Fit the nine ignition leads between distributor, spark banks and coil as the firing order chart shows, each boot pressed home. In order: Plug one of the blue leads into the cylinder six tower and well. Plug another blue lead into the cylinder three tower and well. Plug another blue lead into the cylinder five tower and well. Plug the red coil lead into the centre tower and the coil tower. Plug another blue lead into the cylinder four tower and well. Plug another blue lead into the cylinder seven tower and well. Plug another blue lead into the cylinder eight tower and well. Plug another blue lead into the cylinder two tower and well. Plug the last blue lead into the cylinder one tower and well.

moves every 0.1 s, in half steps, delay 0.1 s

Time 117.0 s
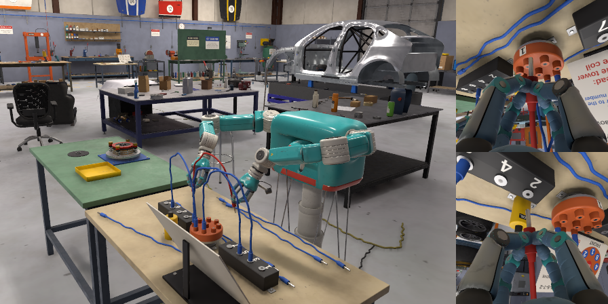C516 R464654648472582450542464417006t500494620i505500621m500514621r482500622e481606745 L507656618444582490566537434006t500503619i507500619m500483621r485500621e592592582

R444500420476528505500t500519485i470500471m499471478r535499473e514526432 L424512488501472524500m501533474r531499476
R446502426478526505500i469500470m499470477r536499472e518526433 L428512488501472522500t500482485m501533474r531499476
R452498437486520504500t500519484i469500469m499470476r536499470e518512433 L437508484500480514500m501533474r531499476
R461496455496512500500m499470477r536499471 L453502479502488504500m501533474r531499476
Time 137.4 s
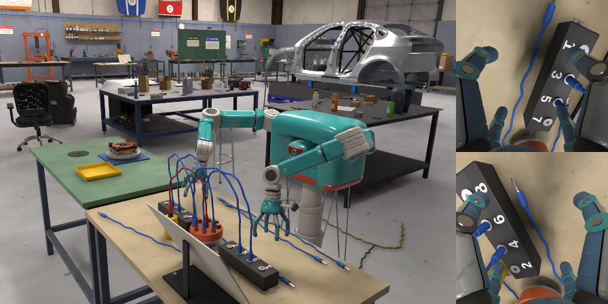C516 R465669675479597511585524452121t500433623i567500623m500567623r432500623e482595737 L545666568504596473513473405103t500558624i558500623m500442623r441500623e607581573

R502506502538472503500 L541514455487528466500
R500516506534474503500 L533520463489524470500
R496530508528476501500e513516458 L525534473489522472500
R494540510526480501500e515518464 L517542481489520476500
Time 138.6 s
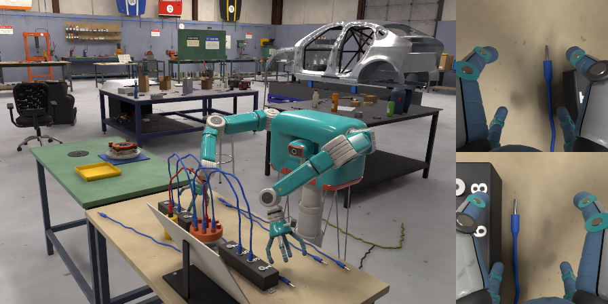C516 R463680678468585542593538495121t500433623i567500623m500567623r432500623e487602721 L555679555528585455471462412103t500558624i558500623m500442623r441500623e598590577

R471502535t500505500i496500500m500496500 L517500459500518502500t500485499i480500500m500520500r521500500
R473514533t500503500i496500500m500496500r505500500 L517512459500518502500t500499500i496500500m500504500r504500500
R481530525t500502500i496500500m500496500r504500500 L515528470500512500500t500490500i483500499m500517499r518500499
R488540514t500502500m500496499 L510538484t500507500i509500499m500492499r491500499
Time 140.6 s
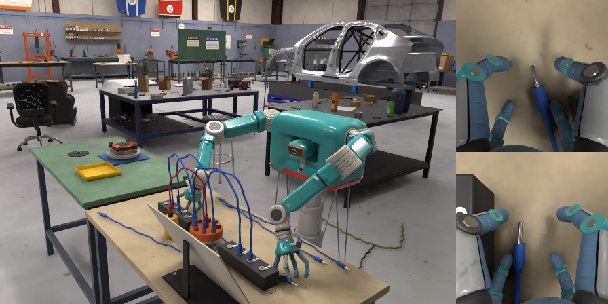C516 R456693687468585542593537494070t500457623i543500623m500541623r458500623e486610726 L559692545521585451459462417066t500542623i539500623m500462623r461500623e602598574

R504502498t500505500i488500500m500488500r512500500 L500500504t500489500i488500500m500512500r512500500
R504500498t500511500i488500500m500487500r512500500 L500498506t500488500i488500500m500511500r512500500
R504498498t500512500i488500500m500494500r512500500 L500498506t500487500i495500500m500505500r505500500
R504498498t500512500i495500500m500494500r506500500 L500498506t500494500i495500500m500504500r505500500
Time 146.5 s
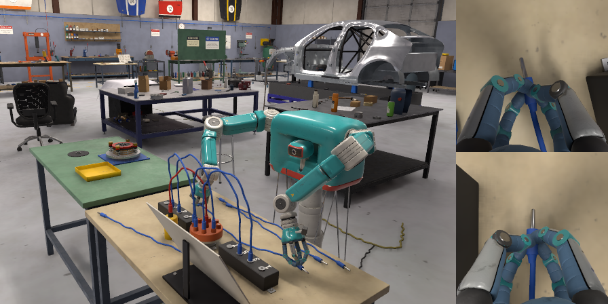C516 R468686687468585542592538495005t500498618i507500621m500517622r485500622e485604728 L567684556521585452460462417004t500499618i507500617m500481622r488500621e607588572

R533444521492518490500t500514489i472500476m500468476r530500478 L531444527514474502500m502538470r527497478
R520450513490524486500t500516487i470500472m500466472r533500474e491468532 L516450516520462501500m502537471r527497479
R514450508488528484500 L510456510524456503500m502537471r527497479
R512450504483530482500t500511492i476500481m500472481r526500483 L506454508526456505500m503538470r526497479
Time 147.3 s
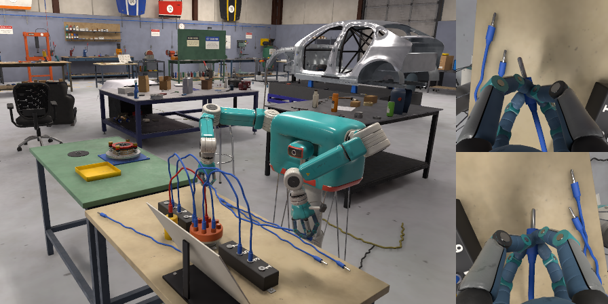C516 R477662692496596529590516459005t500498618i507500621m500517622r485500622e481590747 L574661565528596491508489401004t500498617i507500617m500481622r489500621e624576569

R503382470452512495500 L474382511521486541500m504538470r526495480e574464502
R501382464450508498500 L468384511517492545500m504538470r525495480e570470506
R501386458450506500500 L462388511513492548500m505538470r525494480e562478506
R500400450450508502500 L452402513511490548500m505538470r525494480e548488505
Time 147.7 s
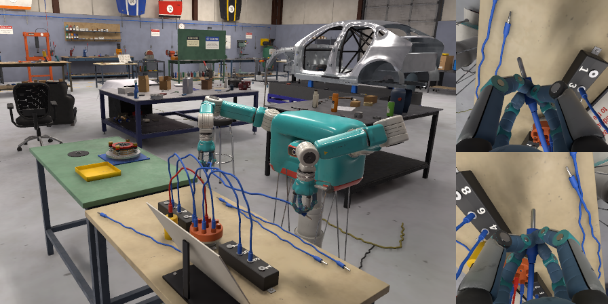C516 R478638685502600495585496448005t500498618i507500621m500517622r485500622e483581760 L568638567499600510520510402004t500498617i507500617m500481622r489500621e639568569

R502424438452514501500 L443430518511484548500m505538469r525494480e530494503
R504458424456522501500r525501484 L429466524509478544500m505538469r525494480
R505498412462528501500m501473482r525501484 L417506527507470538500m505538469r525493481
R505532406468530501500t500513490i474500478m501470478r528501480 L411542529507464532500m505538469r524493481
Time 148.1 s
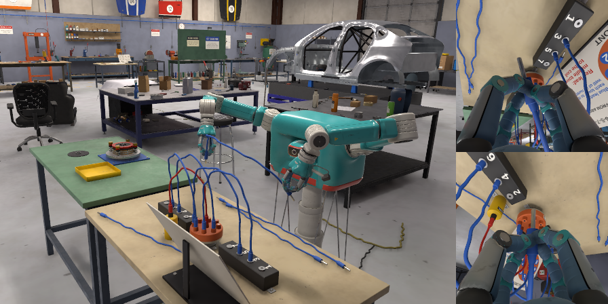C516 R478622670498592461580478444005t500498618i507500621m500517622r485500622e484578764 L554623571464592515525525406004t500498617i507500617m500481622r489500621e646566570

R505556408474532499500t500515488i471500474m501467474r531501476 L413570529507462526500m505538469r524493481
R507568414480532499500t500517486i469500471m501464470r534501473 L417582531505462520500m506538469r524493481e422508502
R507572416482532499500m501464470r534501473 L421586530504462516500m506538469r524493482
R508572418484532500500m501464470r533501473 L421584530504464516500m506538469r523492482e406530507
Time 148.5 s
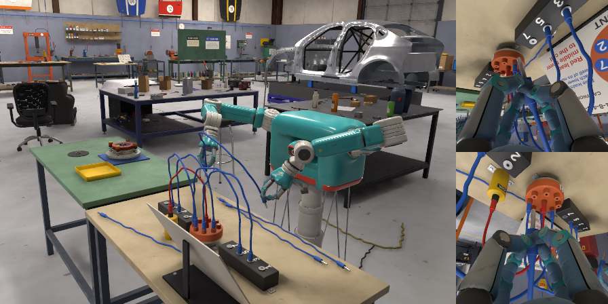C516 R479634648485582444563464431005t500498618i507500621m500516622r485500621e481588748 L533638578443582504546536419004t500498617i507500617m500481622r489500621e629569570

R508574418484532500500m501464470r533501473 L423588528504464516500m506538469r523492482e408564503
R506572422484530498500m501464470r533501473 L427584524504464516500m506538469r523492483e418584502
R498568436486528498500m501464470r533501473 L436576514502466512500m506538469r523492483
R489560454490524498500m501464470r533501473 L450566504502470510500m506538468r522492483
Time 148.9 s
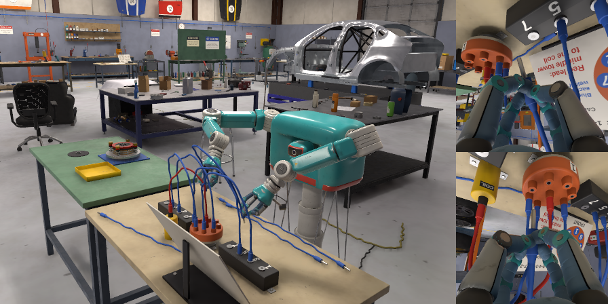C516 R480650630473575440546455423004t500498618i507500621m500516622r485500621e483600732 L516656583435575491561545434004t500498617i507500617m500481622r489500621e612584571

R485550472494518498500m501464470r533501473e513540464 L468554493502476506500m506538468r522491483
R486536484496512500500t500514489i472500476m501468475r529501478e509526478 L482538489502484504500m507538468r522491484
R492516494498506500500t500510493i477500483m501473482r524501485e504510492 L492518494m507538468r522491484
Rm501473482r524501485 Lm507538468r521491484
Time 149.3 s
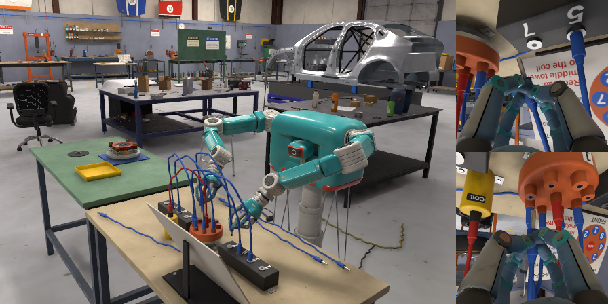C516 R477660624467573440537452420005t500498618i507500621m500516622r485500621e485606727 L509666581434573483568548444004t500498617i507500617m500481622r489500621e607593572

Ri477500482m501473481r524501484 Lm507538468r521491484
Rm501472481r524501484 Lm507538468r521490485
Rm501473481r525501484 Lm507538468r521490485
Rm501473481r524501484 Lm507538468r520490485
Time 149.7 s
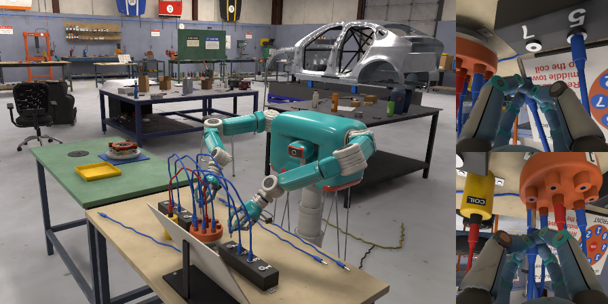C516 R476660624467573440536451420005t500498618i507500621m500517622r485500622e485606727 L509667581434573483568548445004t500498617i507500617m500481622r488500621e607594572

Rm501472481r524502484 Lm508538468r520490485
Rm501472481r524502484 Lm508538468r520489486
Rm501472481r524502484 Lm508538468r519489486
Rm502472481r524502484 Lm508538467r519489486
Rm502472481r524502484 Lm508538467r519489486
Rm502472481r524502484 Lm508538467r519488486
Rm502472481r524502484 Lm508538467r518488487
Rm502472481r524502484 L502498500498498500500m508538467r518488487
Rm502472481r524502484 L502498500492498502500m508538467r518488487
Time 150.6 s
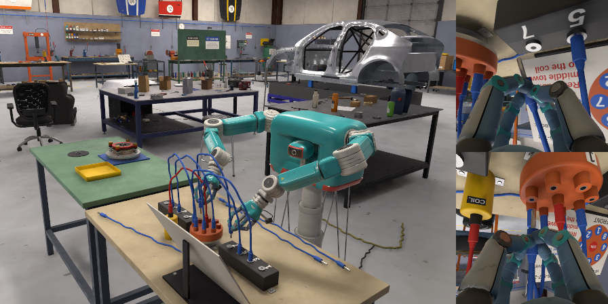C516 R476660624467573440536451420005t500498618i507500621m500517622r485500622e485606727 L509667581434573482568548445004t500498618i507500617m500481622r488500621e607595572

Rm502472481r524502484 L502498500486500504500m509538467r518488487
Rm502472481r524502484 L502498500482502505500m509538467r517487488
Rm502472481r524502484 L502500500480500505500m509538467r517487488
Rm502472481r524502484 L502500500480500505500m509538467r517487488
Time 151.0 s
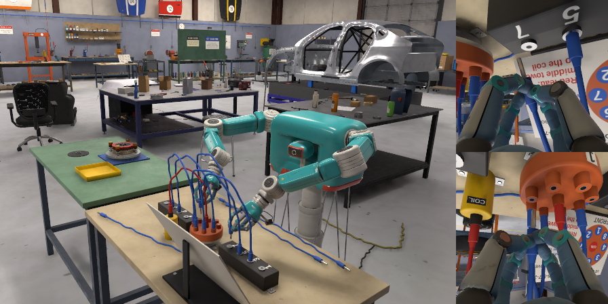C516 R476660624467573440536452420005t500498618i507500621m500517622r485500622e485606727 L509667580432569475567544440004t500498618i507500617m500481622r488500621e606597572

Rm502472481r524502484 L502500500482500505500m509538467r517487488
Rm502472481r524502484 L502500500482500505500m509538467r517487488
Rm502472481r524502484 L502502500482500505500m509538467r517487488
Rm502472481r524502484 L502500498482500503500m509538467r517487488
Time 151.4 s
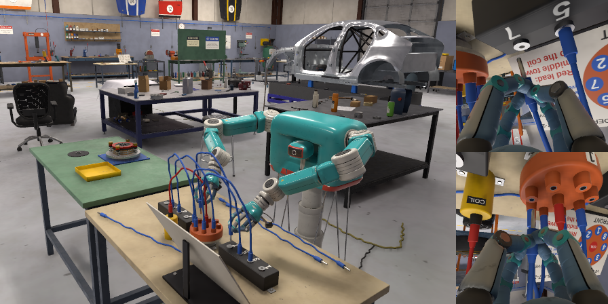C516 R476660624467573440536452420005t500498618i507500621m500517622r485500622e485606727 L509668580430563466566537434004t500498618i507500617m500481622r488500621e606600572

Rm502472481r524502484 L502500498484500502500m509538467r517487488
Rm502472481r524502484 Lm509538467r517487488
Rm502472481r524502484 L502498502m509538467r517487488
Rm502472481r524502484 Lm509538467r517487488
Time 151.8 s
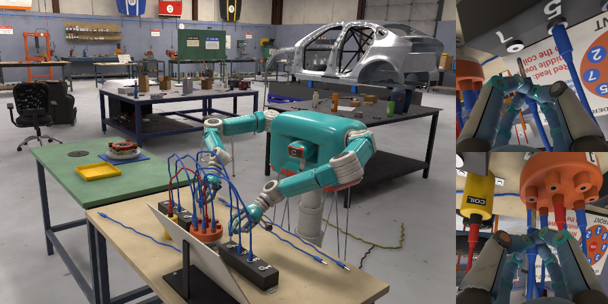C516 R476660624467573440536451420005t500498618i507500621m500517622r485500622e485606727 L509668579429558461565533431004t500498618i507500617m500481622r488500621e605602573

Rm502472481r524502484 Lm509538467r517487488
Rm502472481r524502484 Lm509538467r517487488
Rm502472481r524503484 Lm509538467r517487488
Rm502472481r524503484 Lm509538467r517487488
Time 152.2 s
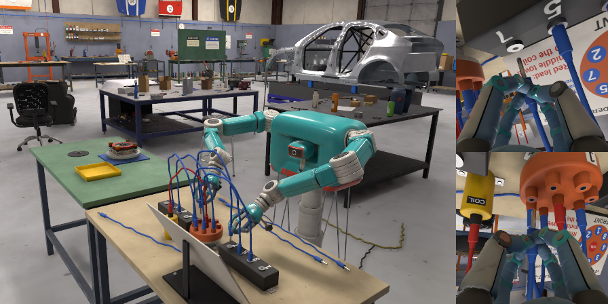C516 R476660624467573440536451420005t500498618i507500621m500517622r485500622e485606727 L509668579429558461565533431004t500498618i507500617m500481622r488500621e605602573

R502498502m502472481r524503484 Lm509538467r517487488
R500504498500500504500m502472481r524503484 L500502500500500498500m509538467r517487488
R498514494502500508500m503472481r524503484 L496512500500500496500m509538467r517487488
R498518494504502508500m503472480r524503484 L496514500500500496500m509538467r517487488
R498514498m503472480r524503484 L498510500m509538467r517487488
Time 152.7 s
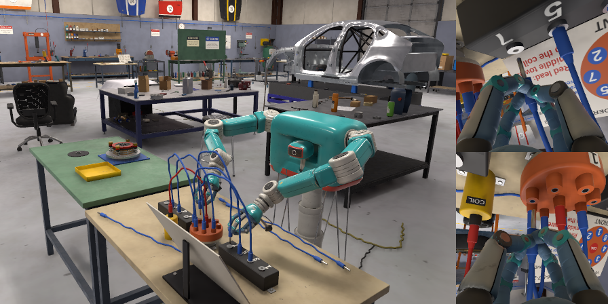C516 R476662624465573441537453420005t500498618i507500621m500517622r485500622e486607726 L509670579430559461565532431004t500498618i507500617m500481622r488500621e604602573

R500510500500500502500m503472480r524503484 L502506502m509538467r517487488
R500508502500500502500m503472480r524503484 L502506502m509538467r517487488e492500504
R502508500m503472480r524503484 L502506502m509538467r517487488e492500504
R502508500m503472480r524503484 L500506500m509538467r517487488e498506502
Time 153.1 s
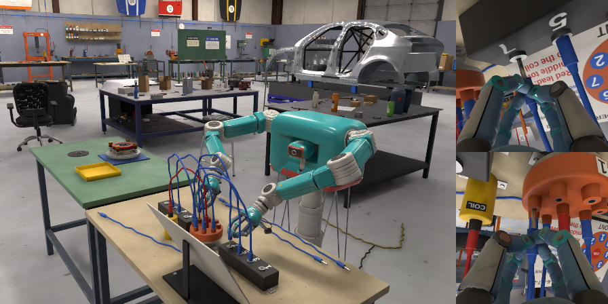C516 R475666623462572442538455419005t500498618i507500621m500517622r485500622e487609724 L508672579430560461566531431004t500498618i507500617m500481622r488500621e602603574

R500506502m503472480r524503484 L502506502m509538467r517487488
Rm503472480r524503484 L502500502m509538467r517487488
Rm503472480r524503484 Lm509538467r517487488
Rm503472480r524503484 Lm509538467r517487488
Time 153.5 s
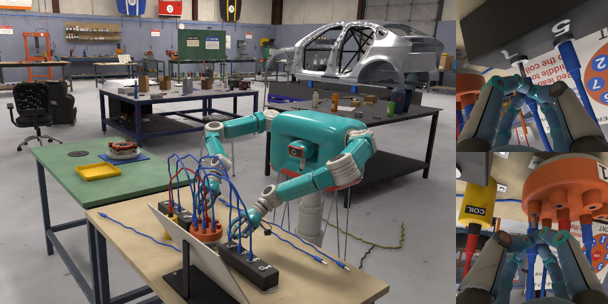C516 R475667623462572442538455419005t500498618i507500621m500517622r485500622e487610724 L508674579430560461566531431004t500498618i507500617m500481622r488500621e603604574

Rm503472480r524503484 Lm509538467r517487488
Rm503472480r524503484 Lm509538467r517487488
R502504500m503472480r524503484 L502502500m509538468r517487488
R502512500m503472480r524503484 L502512500m509538468r517487488
R502518502t500511492i476500481m503471479r525503483 L502518502m509538468r517487488
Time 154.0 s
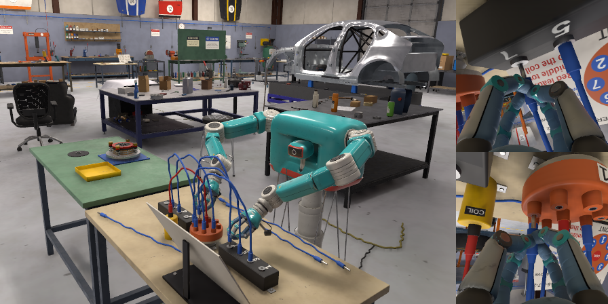C516 R475668623462572442538455419005t500498618i507500621m500517622r485500622e487610724 L508674579430560461566531431004t500498617i507500617m500481622r488500621e603604574

R500522500t500513490i473500477m503468476r528503480 L502524502m509538467r517487488
R500526498t500515488i470500473m503465472r531503476 L500526500502500498500m509538468r517487488
R500526500t500516486i469500471m503464469r533503474 L500526500m509538467r517487487
R498532498m503464469r533503474 L498534500m509538467r517487487
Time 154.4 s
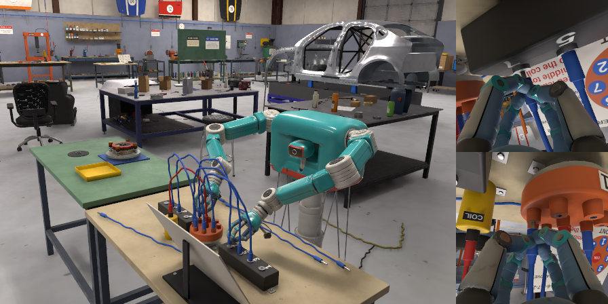C516 R476670623462571441538455420004t500499618i507500620m500517622r485500621e488613724 L508677579430559460565532431004t500498617i507500617m500481622r488500621e602608575

R496538496m503464469r533503474 L498540500m509538467r517487488
R496532498m503464469r533503474 L498530500m509538467r517487488
R498522498m500465472r534500472 Lm500537472r529500475
L498522500502500496500
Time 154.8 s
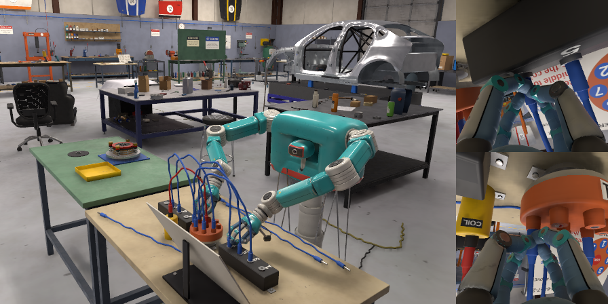C516 R476673623462571441538454420004t500499617i507500620m500517622r485500621e488614723 L508679579430559460565532431004t500498617i507500617m500481622r488500620e602610575

hold
hold
R498510500t500515488i471500475m500467475r531500476 L500512500t500486488i477500482m500535476r526500478
R500502502t500507495i485500490m500483491r516500491 L502502502t500493495i489500493m500518492r513500492
R500500502t500499500i500500501m500500501r500500501 L502500502t500501500i500500501m500500501r499500500
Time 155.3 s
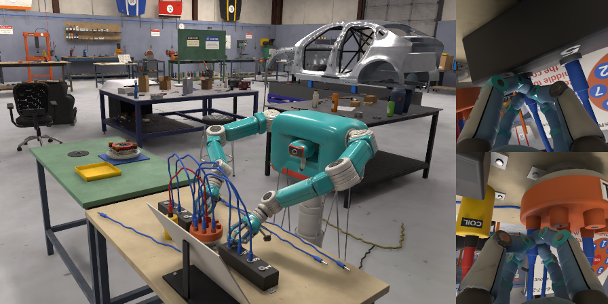C516 R476673623462572441538454420004t500499617i507500620m500517622r485500621e488614723 L508679579430559460565532431004t500498617i507500617m500481622r489500620e602610575

Rt500498500i502500500m500501500r498500500 L502498502t500502500i501500500m500499500r498500500
R502498502t500497501i502500500m500502500r497500500 Lt500503500i502500499m500498499r497500500
R502494504t500496500i503500499m500503499r497500499 L502494502t500504500i502500499m500497499r496500500
R508480514t500486503i512500500m500509499r490500500 L510486508t500517503i511500502m500491500r488500501
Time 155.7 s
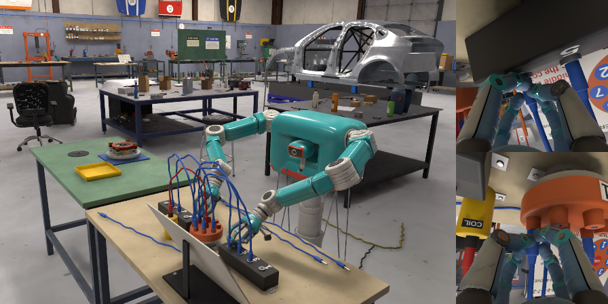C516 R476673623462572442538455419010t500496618i510500622m500520623r481500622e488614724 L508680579431561461566531432009t500500617i511500618m500478622r486500620e602609575

R517466526t500480504i518500501m500517499r483500500 L520478513t500523505i518500504m500482500r478500502
R527460539t500479504i517500502m500514500r487500501 L529474517t500524505i516500504m500487501r481500502e514480490
R532460551t500485503m500506501r495500501 L534474515t500516503m500495501r491500502e518476487
R530460573504498500500i506500501m500498501 L540474515t500509501i506500501m500503500r500500501
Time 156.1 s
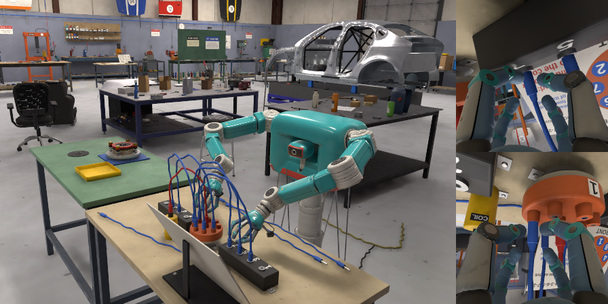C516 R479667628462572442538455419040t500478622i524500622m500532622r469500622e485611728 L512676582431561461566531432042t500521622i524500622m500465623r470500622e604606573

R527462595508496498500e478458577 L551470516i503500501m500506500
R503472610514494498500t500498500i502500500e483452587 L563466516498502496500t500502500r502500500
R480486617520490497500e489452594 L570466512498506492500
R464494619524488495500e495450600 L566472502495512482500
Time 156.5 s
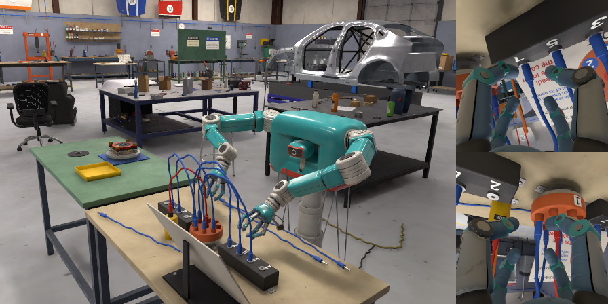C516 R482660650465577446540461417047t500470623i530500623m500531623r470500623e481600749 L525670585431562461566529430048t500530623i530500623m500469623r469500623e614598568

R460494619524488495500 L560478494491518474500
R460494619526488495500 L554480488491520472500
R462494617526488495500 L550484488491520470500
R462496617524490495500 L548486487491520470500
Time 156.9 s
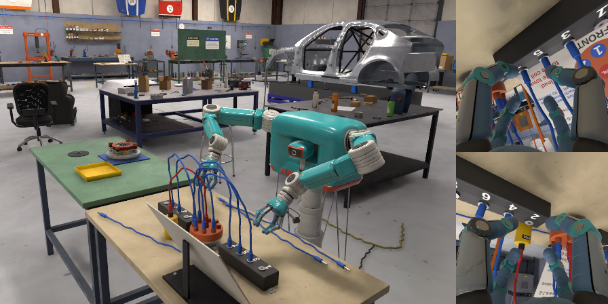C516 R474660673471585457546473415047t500470623i530500623m500530623r470500623e482593765 L536666584438570465561516422047t500530623i530500623m500469623r469500623e620589567

R460496617524490497500 L548484487491522470500
R460496617526488497500 L548484487491522470500
R460496617526488495500e532470565 L548484487489520470500
R460496617526488495500 L546486487489520470500
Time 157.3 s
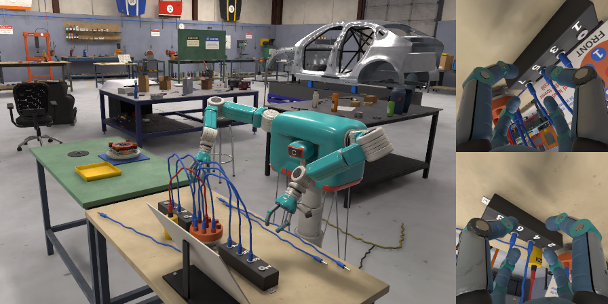C516 R465659702478594473553489416047t500470623i530500623m500530623r470500623e489585786 L548663581451581469548496412047t500530623i530500623m500469623r469500623e626576568

R458494617526488497500 L546486487491520470500
R460496619526488497500 L548486487491520470500e512458512
R460496617524488497500 L548484487491522470500
R460496617524488497500 L548484487489522470500e516476508
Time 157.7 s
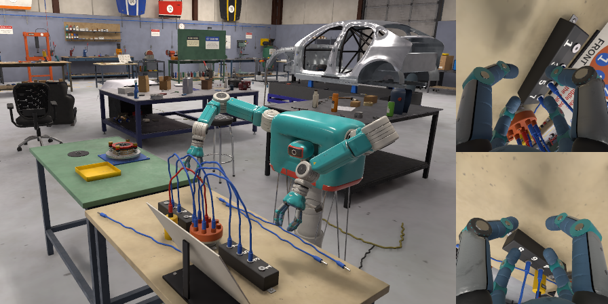C516 R457659724482597487559500420047t500470623i530500623m500530623r470500623e494582794 L557661578463588469534482408047t500530623i530500623m500469623r469500623e629569570

R460496617526488497500 L548486487489520470500e522490501
R459496615526488495500 L546486487491520470500e520492501
R460496617526488495500 L546486487491520470500e518494501
R460496617526490497500 L546486487489522470500e518498499
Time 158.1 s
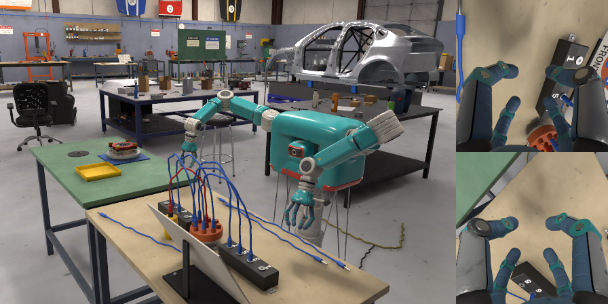C516 R448658750485599504566512426047t500470623i530500623m500530623r470500623e500581801 L567658575478592468514470406047t500530623i530500623m500469623r469500623e633566571

R460496617526490497500 L548486487489522470500e518498499
R462496617524488497500 L548486487489520470500e516500498
R460496617524488497500 L548486487489520470500e516502498
R460496617526488497500 L546486487491520470500e514500500
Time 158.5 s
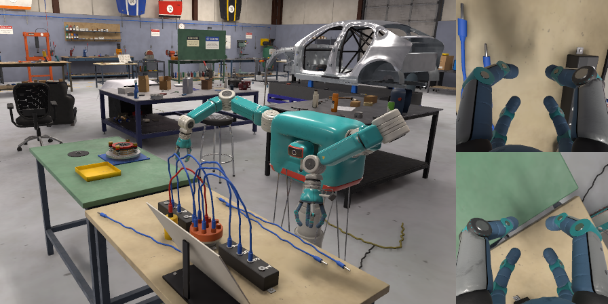C516 R438658779488597522574524437047t500470623i530500623m500530623r470500623e503580804 L579655571495592462489462408047t500530623i530500623m500469623r469500623e638565570

R460498619526488497500 L546488487491520470500
R460498617526488497500 L546488487491520472500e512500500
R459498615526488497500 L544488489491520472500e516508496
R463496607522490497500 L538490489491516476500
